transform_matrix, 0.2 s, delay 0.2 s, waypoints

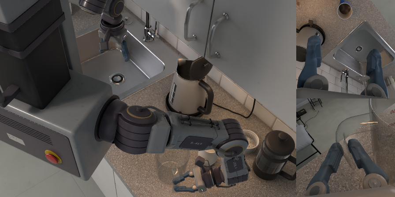R 155 -310 94, -51 81 -29, 84 54 1, 8. L 311 -9 438, 0 0 -100, 0 100 0, 72. Base. Camera -362 -448 1152, 59 28 -76, 44 -90 0
right matrix: -0.165 0.843 -0.511 0.155 0.238 0.537 0.809 -0.310 0.957 0.012 -0.289 0.094; gripper: 0.008
left matrix: -1.000 0.000 0.000 0.311 0.000 1.000 0.000 -0.009 0.000 0.000 -1.000 0.438; gripper: 0.072
base: 0.000 0.000 0.000

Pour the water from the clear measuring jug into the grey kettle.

right matrix: -0.161 0.845 -0.510 0.155 0.243 0.535 0.809 -0.309 0.956 0.007 -0.292 0.093; gripper: 0.036
left matrix: -1.000 0.000 0.000 0.311 0.000 1.000 0.000 -0.008 0.000 0.000 -1.000 0.438
